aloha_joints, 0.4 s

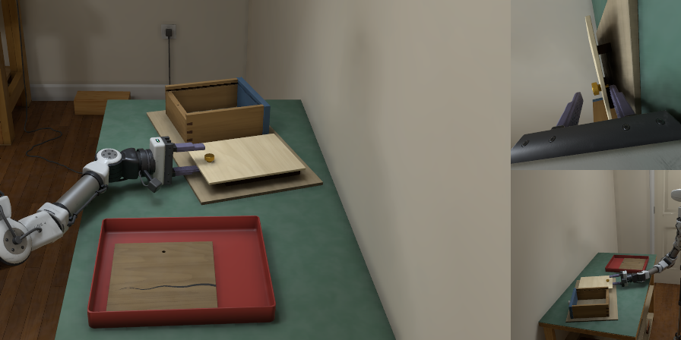R joints -81 -36 64 115 132 48 -11, 780 -140 57, 93 -36 -6, -6 3 -100, 50. Torso joints 666. Base. Camera -182 -1336 865, 61 63 -48, 73 -68 4
[-1.414, -0.626, 1.109, 1.999, 2.299, 0.842, -0.185, 0.45, 0.666, 0.000, 0.000, 0.000]

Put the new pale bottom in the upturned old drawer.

[-1.411, -0.627, 1.109, 1.999, 2.301, 0.840, -0.183, 0.04, 0.666, 0.000, 0.000, 0.000]
